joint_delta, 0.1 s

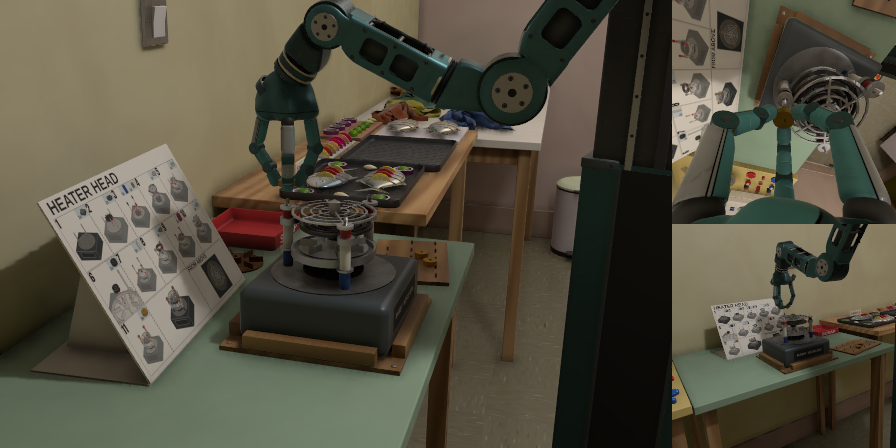R joints 69 26 90 -9 -77 -167, 243 -472 233, 0 0 -100, -12 99 0, 20, tips 0 -18 152, 16 9 152, -16 9 152. Torso joints 839. Base. Camera 1165 191 517, -81 -51 -30, -53 85 1

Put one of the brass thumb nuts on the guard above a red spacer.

R505496486502519499485t500511495i491490494m509490494 B500500500
